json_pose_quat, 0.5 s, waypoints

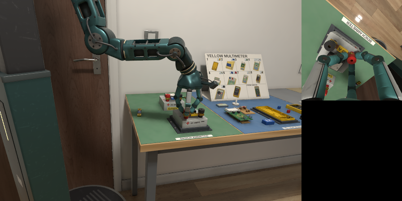R 318 -358 84, 0 -1 -100, -85 53 0, 24, tips 0 -21 152, 17 10 152, -17 10 152. Base. Camera -276 -637 352, 74 58 -34, 62 -78 3
{"arm": {"position": [0.318, -0.358, 0.084], "rotation": [0.002, 0.483, -0.876, 0.002], "gripper": 0.024, "thumb": [0.000, -0.021, 0.152], "index": [0.017, 0.010, 0.152], "middle": [-0.017, 0.010, 0.152]}, "base": [0.000, 0.000, 0.000]}

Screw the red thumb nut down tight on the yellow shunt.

{"arm": {"position": [0.317, -0.359, 0.084], "rotation": [-0.001, 0.863, -0.505, 0.002], "gripper": 0.030, "thumb": [0.000, -0.023, 0.152], "index": [0.020, 0.011, 0.152], "middle": [-0.020, 0.012, 0.153]}}
